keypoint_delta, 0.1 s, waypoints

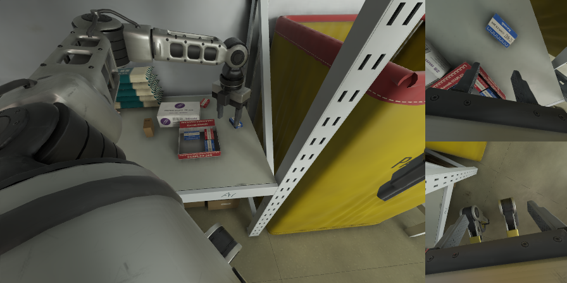R 271 193 55, 0 100 0, 69 0 -73, 110. L 54 343 445, 0 100 0, 76 0 -65, 59. Base. Head 47 46. Camera 921, 0 72 70, 100 0 0

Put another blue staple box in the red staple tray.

R500500500 L522501528492499480512500519 B500500500 E497500
